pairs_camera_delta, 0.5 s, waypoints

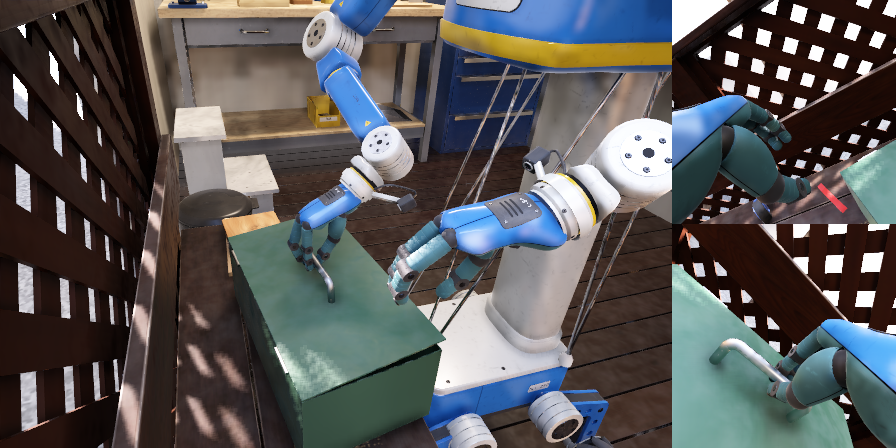R -40 64 737, -21 88 42, -89 1 -46, 0, tips 15 39 124, 21 53 126, 4 53 124. L 92 65 451, -45 72 52, 83 13 54, 50, tips 15 -14 124, 21 -79 125, 4 -80 126. Camera 628, 2 -86 -51

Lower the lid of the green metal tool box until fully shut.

R: position x=+2 y=+4 z=+4 rotation rx=-1.2 ry=-1.7 rz=+2.4 thumb thumb_x=+1 thumb_y=+13 thumb_z=-4 index index_x=+0 index_y=-12 index_z=-5 middle middle_x=+0 middle_y=-2 middle_z=-1 | L: position x=+1 y=+0 z=+1 rotation rx=-0.2 ry=+0.2 rz=+0.3 grip=+1 thumb thumb_x=+0 thumb_y=+0 thumb_z=+0 index index_x=+0 index_y=+0 index_z=+0 middle middle_x=+0 middle_y=+0 middle_z=+0
